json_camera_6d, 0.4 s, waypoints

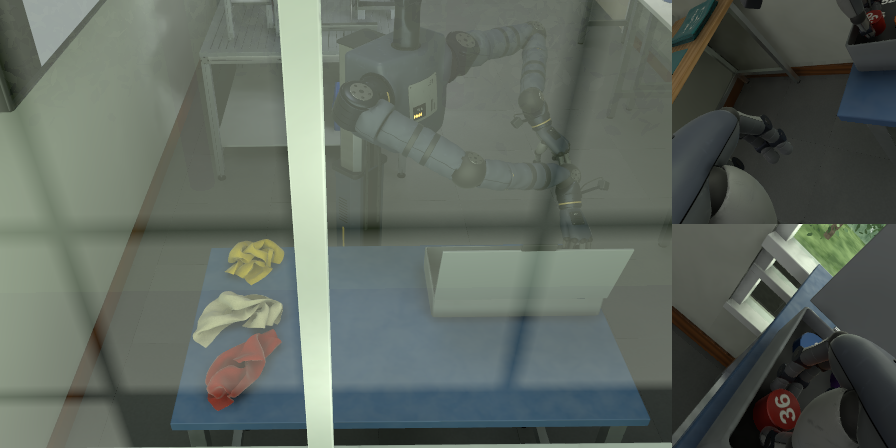R 658 90 1854, 2 83 56, 13 55 -82, 29, tips 14 24 124, 23 68 125, 7 69 125, -10 42 56, -22 42 51. L 640 -158 2031, 2 80 60, -72 -41 56, 60, tips 15 -9 124, 24 -84 125, 7 -85 125, -10 -40 66, -21 -39 60. Base. Camera 1272, -2 -80 -60
{"right": {"position": [0.658, 0.090, 1.854], "rotation": [0.991, -0.095, 0.097, 0.133, 0.554, -0.822], "gripper": 0.029, "thumb": [0.014, 0.024, 0.124], "index": [0.023, 0.068, 0.125], "middle": [0.007, 0.069, 0.125], "ring": [-0.010, 0.042, 0.056], "little": [-0.022, 0.042, 0.051]}, "left": {"position": [0.640, -0.158, 2.031], "rotation": [-0.694, 0.443, -0.568, -0.720, -0.407, 0.562], "gripper": 0.060, "thumb": [0.015, -0.009, 0.124], "index": [0.024, -0.084, 0.125], "middle": [0.007, -0.085, 0.125], "ring": [-0.010, -0.040, 0.066], "little": [-0.021, -0.039, 0.060]}, "base": [0.000, 0.000, 0.000]}

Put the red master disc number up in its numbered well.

{"right": {"position": [0.658, 0.094, 1.858], "rotation": [0.991, -0.095, 0.097, 0.134, 0.553, -0.822], "gripper": 0.014, "thumb": [0.015, 0.038, 0.121], "index": [0.023, 0.063, 0.124], "middle": [0.006, 0.061, 0.122], "ring": [-0.010, 0.042, 0.057], "little": [-0.021, 0.042, 0.051]}, "left": {"position": [0.640, -0.158, 2.031], "rotation": [-0.694, 0.443, -0.568, -0.720, -0.407, 0.562], "gripper": 0.060, "thumb": [0.015, -0.009, 0.124], "index": [0.024, -0.085, 0.125], "middle": [0.007, -0.085, 0.125], "ring": [-0.010, -0.041, 0.066], "little": [-0.021, -0.039, 0.060]}, "base": [0.000, 0.000, 0.000]}
